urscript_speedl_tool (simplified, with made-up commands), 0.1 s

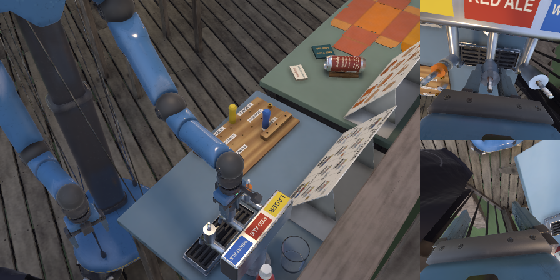R -425 1192 636, 0 100 0, 84 0 54, 94. L 22 1111 673, 0 100 0, -68 0 -73, 37. Base. Camera 1341, -3 76 65, 100 4 0

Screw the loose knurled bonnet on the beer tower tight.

right: speedl(in_tool([0.000, 0.000, 0.000, 0.00, 0.00, 0.00]), a=5)
right: rq_move(0)
left: speedl(in_tool([0.000, 0.000, 0.000, 0.00, 0.00, 0.00]), a=5)
left: rq_move(114)
set_base([0.000, 0.000, 0.00])
